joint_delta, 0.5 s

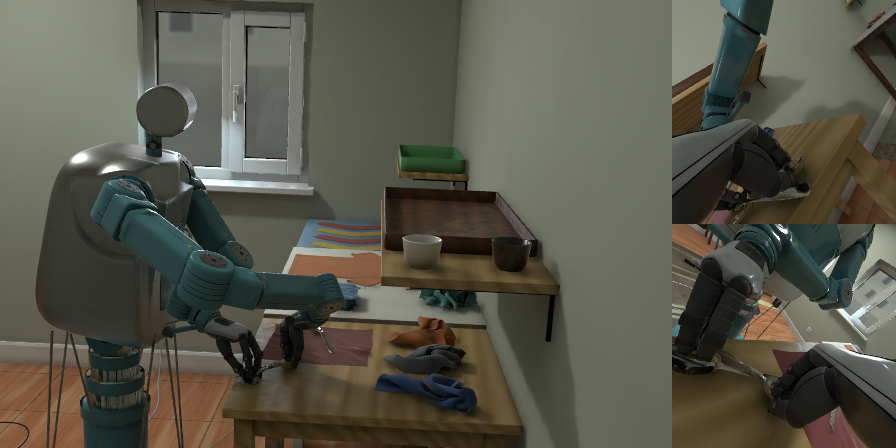R joints 77 42 -82 83 115 -76 -91, 460 -172 22, -4 6 -100, -54 84 7, 1, tips 16 33 124, 22 48 124, 4 50 123. L joints 54 -21 -102 81 -18 -82 87, 371 -257 22, 41 -21 -89, -81 36 -45, 0, tips 15 -38 124, 21 -53 125, 5 -54 124. Torso joints 223. Base. Camera 613 -1930 710, -4 98 -21, 100 4 4

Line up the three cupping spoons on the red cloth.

R503498509491516486497499t500516494i499492496m500499500 L501501500501500500499500t500491497i500506498m500502499
